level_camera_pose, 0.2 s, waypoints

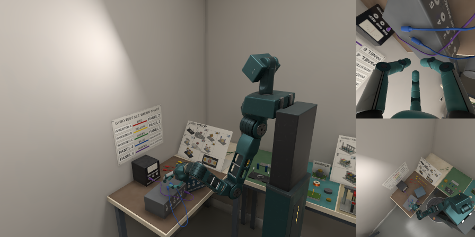R -81 695 1023, -70 66 28, -20 19 -96, 26, tips 0 -21 153, 18 11 152, -18 10 152. Base. Camera 867, -1 31 95, 100 4 0
R480674506430566528480519404026t500500500i500500500m500500500 B500500500

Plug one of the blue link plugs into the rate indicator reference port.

R480674506442572538487538408026i501500500
